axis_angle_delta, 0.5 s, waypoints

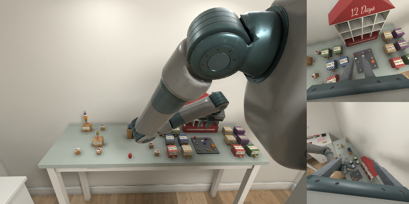R 542 -34 598, 23 72 -65, 91 -40 -13, 128. L 510 116 165, 52 2 -85, 5 -100 0, 31. Base. Camera -265 318 662, 90 11 -43, 13 -99 4

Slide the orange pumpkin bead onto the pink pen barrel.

right position: 0.0 -0.1 0.0; rotation: 0.17 0.94 0.29 0.1
left position: 1.3 -8.6 -7.2; rotation: 0.06 -0.14 -0.99 7.8
base: 0.0 0.0 0.0
